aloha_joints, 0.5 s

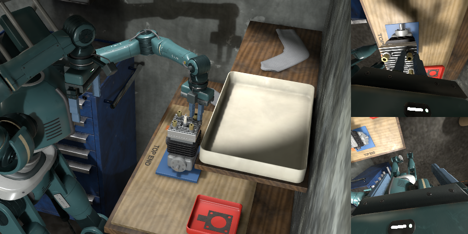R joints 164 32 -117 89 -31 110 -128, 311 -166 527, 0 0 -100, 0 -100 0, 110. L joints 98 51 -89 89 -85 97 -68, 503 286 221, 0 0 -100, 96 -30 0, 22. Torso joints 421. Base. Camera 799 -1071 1240, -21 77 -60, 96 29 3
[1.718, 0.889, -1.551, 1.558, -1.476, 1.701, -1.195, 0.20, 2.861, 0.558, -2.044, 1.547, -0.535, 1.924, -2.229, 1.00, 0.421, 0.000, 0.000, 0.000]

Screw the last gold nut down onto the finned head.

[1.737, 0.893, -1.576, 1.561, -1.460, 1.686, -0.912, 0.00, 2.862, 0.558, -2.044, 1.547, -0.535, 1.925, -2.229, 1.00, 0.420, 0.000, 0.000, 0.000]
